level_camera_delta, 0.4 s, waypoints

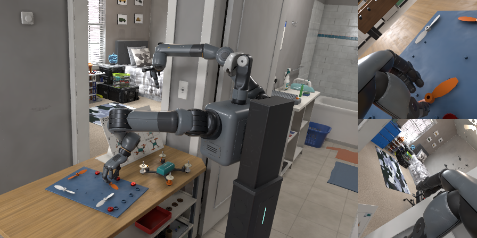R -109 358 1726, 11 90 41, -30 -37 88, 96, tips 17 -13 122, 29 106 123, 6 107 125, -18 107 121. L -272 783 1298, -2 100 1, 70 1 71, 26, tips 17 -26 123, 25 -68 125, 6 -68 125, -13 -40 67. Base. Camera 828, 3 32 95, 100 -8 0

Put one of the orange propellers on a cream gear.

R500500500t500500500i500500500m500500500r500500500 L496525503500499500501t500500500i500500500m500500500r500500500 B500500500
